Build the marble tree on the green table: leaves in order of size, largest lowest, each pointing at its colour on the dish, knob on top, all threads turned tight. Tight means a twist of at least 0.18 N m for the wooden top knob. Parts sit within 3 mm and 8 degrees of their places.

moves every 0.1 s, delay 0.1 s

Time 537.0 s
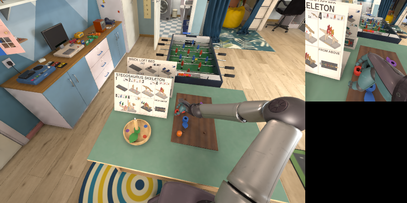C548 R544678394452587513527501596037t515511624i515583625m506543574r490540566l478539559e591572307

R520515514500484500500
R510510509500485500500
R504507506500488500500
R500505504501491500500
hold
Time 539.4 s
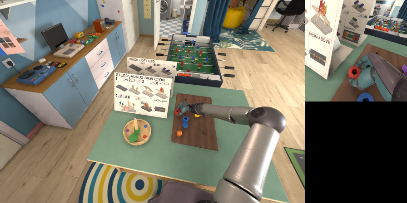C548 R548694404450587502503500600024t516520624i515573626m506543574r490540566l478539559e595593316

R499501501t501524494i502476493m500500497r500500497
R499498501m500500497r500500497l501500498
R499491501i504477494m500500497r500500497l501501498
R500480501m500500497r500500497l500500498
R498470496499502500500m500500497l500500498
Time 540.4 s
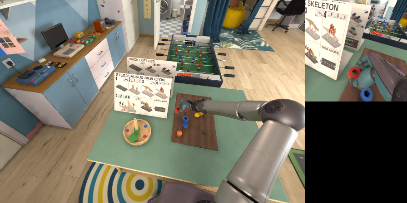C548 R544676396450587506512500599022t514520624i516571625m506544564r490541557l479540552e593576309

R466464446500517500500
R464465446499517500500e481450461
R461464448499517500500r499501499l500501500
R458464451499518500500
R453466456499518500500
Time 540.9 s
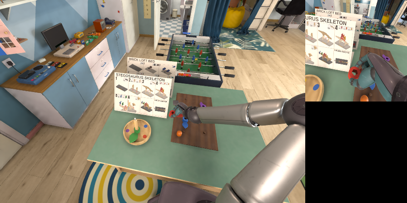C548 R530660374453586518536500593023t514520624i516571625m506545562r490542556l478542551e587557296

R447468462500519500500
R440475468500520500500e444469482
R434483475500520500500e449484499
R429492480499520500500e453499517
R427498485499520500500
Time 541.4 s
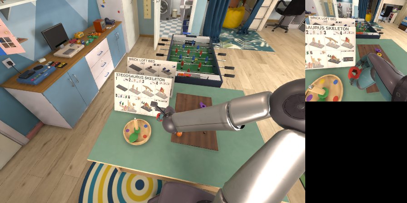C548 R509649360460586531560500580023t514520624i516571625m506545562r490543556l478542551e565543290

R426501487499521500500
R428502489499521500500
R437504493500521500500
R452505497500521500500
R470507501500521500500
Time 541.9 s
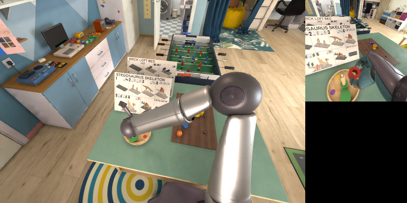C548 R481648355470586540581500559023t514520624i516571625m506545562r490543556l478542551e544550305

R485507502500519500500t504524494
R494506503500516500500
R498505502500511500500
R499504502
hold
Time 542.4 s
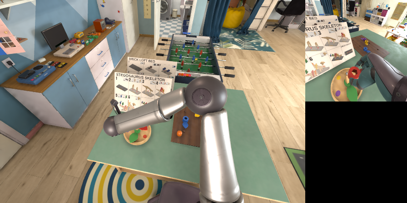C548 R476650356480586546592500538023t516520624i516571625m506545562r490543556l478542551e532557311

hold
hold
R498502506498499499500
R496501511496498498500
R494502520492497497500
R493502525490495496500
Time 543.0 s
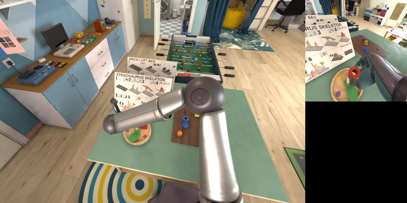C548 R476650357481587545592500538023t516520624i516571625m506545562r490543556l478542551e531558311

R493505523491496496500
R495508516494497497500
R497512508
R498514504
R499515502
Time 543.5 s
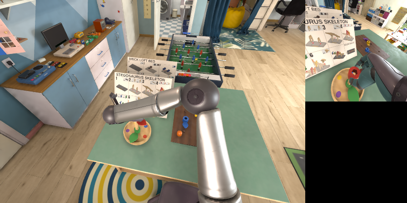C548 R474652363483592535591500542023t516520624i516571625m506545562r490543556l478542551e531563315

R499517501
R499519501
R499524501
R500532502
R500540502
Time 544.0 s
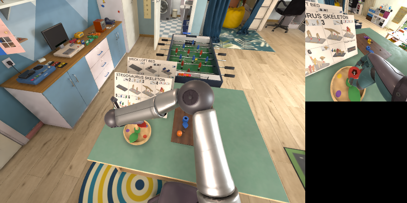C548 R474658364483592535590500543023t516520624i516571625m506545562r490543556l478542551e529566317

R500546502
R500550502500500500500
R500547502
R500542502
R500531502
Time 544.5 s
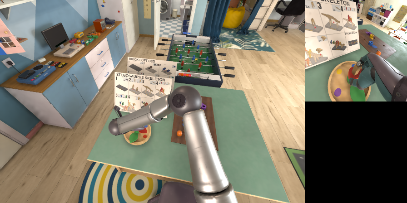C548 R474677364483592535590500543023t516520624i516571625m506545562r490543556l478542551e525575322

R500521502t502518496i502483496
Rt500506499i500494499
Rt500499500i500501500
Rt500497500i500503500
Rt500496500i500506500
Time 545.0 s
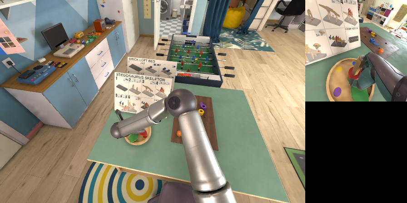C548 R474683364483592535590500543026t515517625i515571625m506545562r490543556l478542551e522580324

Rt500496500i500507500m500499505r500500503l501498503
R499502501m500499506r500499504l500499503
Rt499500500m500500507r500498507l501498505
Rt500501500m500500506r500499504l500499503
Rm500500505r500501503
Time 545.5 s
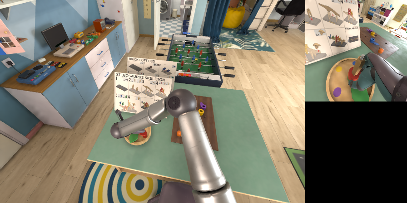C548 R474683364483592535590500543033t515514624i515579625m506544569r490541562l478540556e522580324

Rt500501500r500500502l500500502
Rm500500502r500500502
Rl501500502
Rr500500501
Rr500499501l501500501
R499499501t500496500i500504500
R499495501r500499501
R499482501
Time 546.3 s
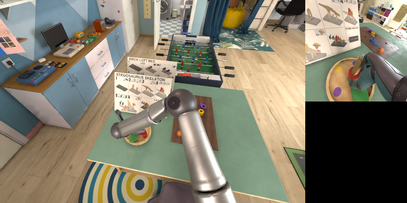C548 R474683364483592535590500543033t515514625i515580625m506544574r490540566l479539559e522580324

R499466502
R499450502
R499439502500501500500e520461481
R500440501501503500500
R501448501501504500500
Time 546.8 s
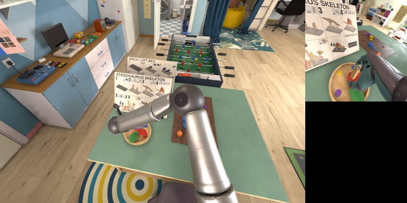C548 R474668364483592535590500543037t515511624i515583625m506544574r490540566l479539559e526571320

R507463503501505501500
R518479506501505501500
R533491509502506501500
R548499513502506500500
R558502515502506500500
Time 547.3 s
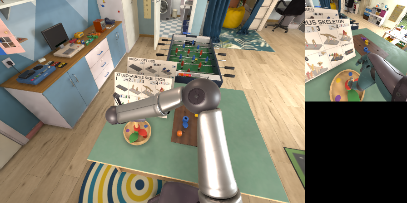C548 R479653365484591538593501537037t515511624i515583625m506544574r490540566l479539559e533562315

R564504517502506500500
R566509517502505501500
R566515517501505501500
R565523516501505501500
R563529516501506500500
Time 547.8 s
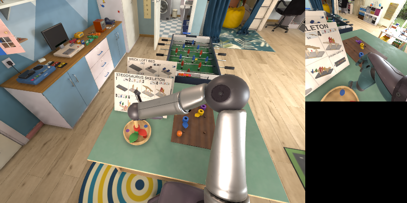C548 R504655371487590542596500529037t515511624i515583625m506544574r490540566l479539559e547557312

R561535515502506500500
R560539515502505500500
R560540514502505500500
R560540515502505500500e528514506
R559538515501505500500
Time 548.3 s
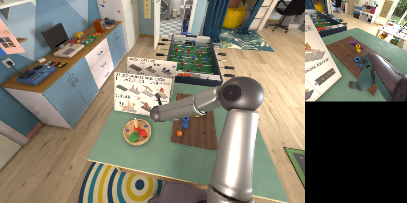C548 R530668377489589545598500522037t515511624i515583625m506544574r490540566l479539559e557561314

R557534515501505500500
R549528513502506500500
R536521509502506500500
R523516506502506500500
R511511504502505500500
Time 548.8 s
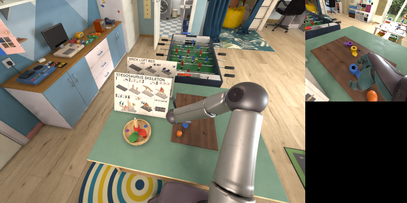C548 R551680382493588548599500515037t515511624i515583625m506544574r490540566l479539559e566568318

R505508503501504500500
R501505502501503500500
hold
hold
hold
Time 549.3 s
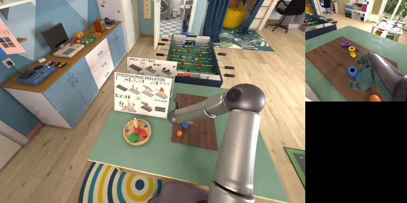C548 R555683383495587550600500509037t515511624i515583625m506544574r490540566l479539559e567571319

R503504504
R507506507
R513514511
R516521513t500506500i500495500
R514527511
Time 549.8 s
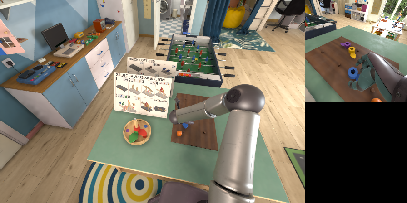C548 R557684384495587550600500509037t515511624i515583625m506544574r490540566l479539559e567572320

R509528507i500495500
R503523504t500504500i500495500
R500516502t500503500i500495500
R499509502t500504500i500495500
Rt500504500i500495500
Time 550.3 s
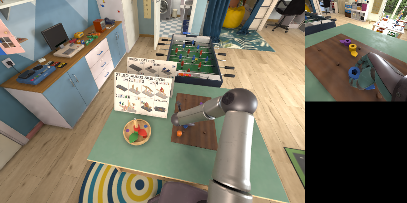C548 R560693387495587550600500509026t515518625i515574625m506544574r490540566l479539559e568579323

Ri500497499
Rt500511498i501488498m500500498r500501498l500500499
Rt501520495i502480495m500500497r500500497l500500497
Rt501522494i502478494m500500497r500500497
R500501501t502523494i503477494m500500497r500500497l501501497
R500498501m500500497r500500497
R500491501m500500497r500500497l501501498
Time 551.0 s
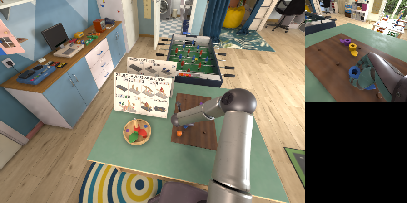C548 R560694387495587550600500509022t515521624i515572625m506544571r490540562l479540556e568579324

R499480502t501523494i502477493m500500497r500500497l500500498
R497469501500498500500
R495461501500495500500t502523494m500500497r500501497l500500498
R489458499500490500500
R481456498500484500500m500500497l500501498e506458467
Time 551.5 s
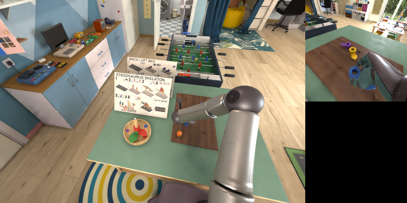C548 R560686387495587550600500510022t515521624i515572625m507544567r490540559l479540553e569572319

R474456496500480500500
R469456495500476500500m500501498r500501499l500501499
R468456494500475500500
R467456494499474500500
R467457495499475500500r499502499
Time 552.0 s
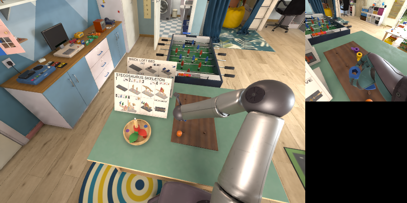C548 R551668385483586547594500534022t515521624i515572625m507545563r490542556l478542551e569557307

R466459495500474500500
R466466496500474500500
R466475495500474500500
R466485496500474500500
R466494496500474500500
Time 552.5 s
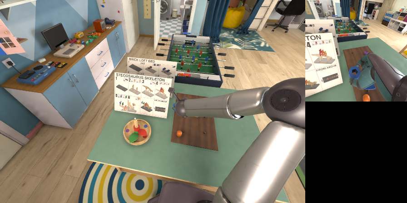C548 R536650382466587537574500567023t515521624i515572625m507545562r489543556l478542551e568546294

R466499496500474500500
R466501496500475500500
R465501496500475500500
R465501496500475500500
R465501496500474501500
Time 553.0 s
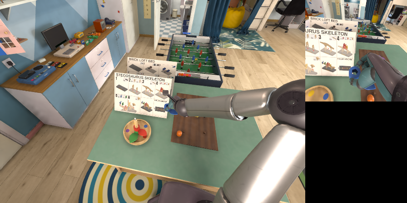C548 R521648379456587523545500589023t515521624i515572625m507545562r489543556l478542551e568545292

R465501496500474501500
R465501496500474501500
R465501497500475500500
R465501497499475500500
R464501497499475500500e483498502
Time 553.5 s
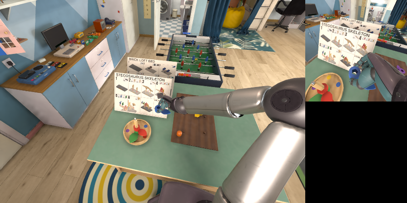C548 R507648375450587506511500599023t515521624i515572625m507545562r489543556l478542551e567546294

R464501497500474500500e483499504
R464501496500474500500e486501506
R465501497500475500500e488503508
R464501497500475500500e489505510
R465502497500475500500e490507511
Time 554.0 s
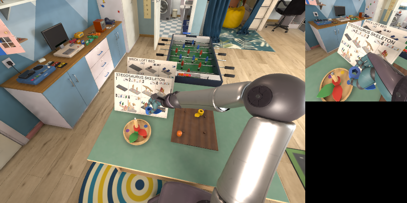C548 R493648372452587487475500597023t515521624i515572625m507545562r489543556l478542551e559547299

R466502497500474500500e490508513
R471503498500475500500e492510514
R477504499499475501500e495512515
R484506501499476501500
R490507502500477500500
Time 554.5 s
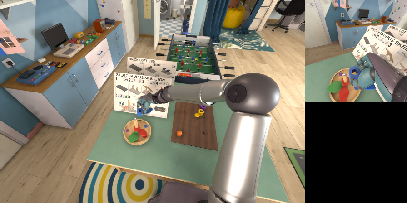C548 R481649370460587471443500582023t515521624i515572625m507545562r489543556l478542551e554553307

R495506503500481500500
R497505503500486500500
hold
hold
R499502502500499500500
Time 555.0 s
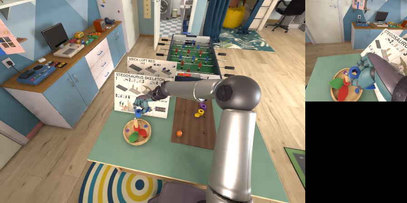C548 R479650370468587462424500565023t515521624i515572625m507545562r489543556l478542551e553559313

hold
hold
R496502498
R493502495500499500500
R487502489500498500500t501523494
R484503486500498500500
